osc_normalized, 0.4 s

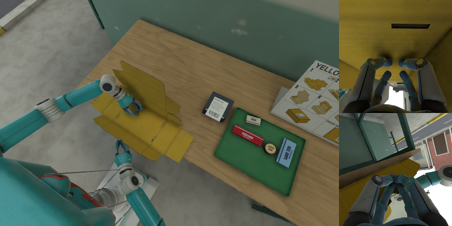R 352 -4 822, 60 76 -25, -17 44 88, 4, tips 0 -9 123, 6 0 124, 0 9 124, -5 0 123. L 538 18 820, -5 -58 -82, 73 54 -42, 25, tips 0 17 121, 17 0 122, 0 -22 123, -21 0 124. Base. Camera 337 -332 1632, 32 22 -92, 49 -87 -4

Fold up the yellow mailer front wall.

[0.174, -0.001, 0.211, -0.064, 0.405, -0.115, 1.00, 0.000, 0.000, 0.000, 0.000, 0.000, 0.000, 0.000, 0.000, 0.000, 0.000, 0.000, 0.000, 0.000, 0.000, 0.000, 0.000, 0.000, 0.000, 0.07, 0.000, 0.010, -0.004, 0.024, 0.000, -0.003, 0.000, 0.000, 0.000, 0.000, 0.000, 0.000, 0.000, 0.000, 0.000]
